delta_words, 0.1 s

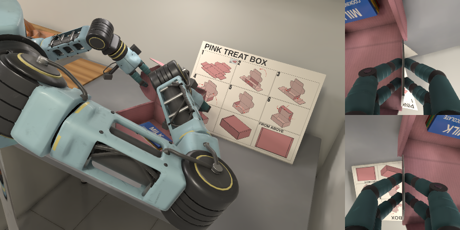R 119 465 747, 42 71 57, -80 0 60, 0, tips 18 -5 131, 19 8 131, -19 8 130, -19 -6 130. L -27 466 930, 65 71 29, -41 1 91, 0, tips 19 7 130, 19 -6 130, -19 -8 129, -19 6 130. Base. Camera 633, 6 54 84, 99 -11 0

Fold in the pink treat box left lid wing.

R left 11 down 1 away 7 tipaway 2 cw 19 tipright 2t500513494i500481490m500483491r500513494 L right 5 down 1 near 14 tipaway 2 ccw 18 tipright 2t500488494i500516491m500513494r500484492 B500500500
